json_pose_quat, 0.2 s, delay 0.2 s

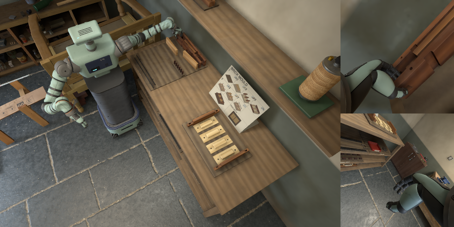R 475 -271 144, 0 0 -100, 94 34 0, 32, tips 13 17 104, 18 62 105, 3 62 105. L -54 803 71, 0 0 -100, -1 -100 0, 32, tips 13 -17 105, 18 -62 105, 4 -62 106. Base. Camera 1315 -55 1388, -43 24 -87, 49 87 0
{"right": {"position": [0.475, -0.271, 0.144], "rotation": [0.003, 0.575, 0.818, 0.000], "gripper": 0.032, "thumb": [0.013, 0.017, 0.104], "index": [0.018, 0.062, 0.105], "middle": [0.003, 0.062, 0.105]}, "left": {"position": [-0.054, 0.803, 0.071], "rotation": [0.002, -1.000, 0.006, 0.000], "gripper": 0.032, "thumb": [0.013, -0.017, 0.105], "index": [0.018, -0.062, 0.105], "middle": [0.004, -0.062, 0.106]}, "base": [0.000, 0.000, 0.000]}

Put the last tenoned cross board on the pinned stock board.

{"right": {"position": [0.475, -0.271, 0.145], "index": [0.019, 0.063, 0.105]}, "left": {"gripper": 0.022, "thumb": [0.013, -0.024, 0.105], "index": [0.018, -0.057, 0.105], "middle": [0.004, -0.056, 0.106]}}
